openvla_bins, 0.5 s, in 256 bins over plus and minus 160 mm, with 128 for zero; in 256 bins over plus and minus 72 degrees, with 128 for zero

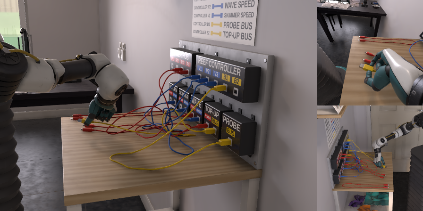R -226 61 1029, -50 83 26, 8 -26 96, 4, tips 18 33 107, 18 59 108, 6 45 63, -10 42 56, -22 41 51. Base. Camera 373, 1 -97 -26

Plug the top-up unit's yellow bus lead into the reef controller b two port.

152 98 156 128 144 136 0 128 128 128 128 128 128 128 128 128 128 128 128 128 128 128 128 128 128
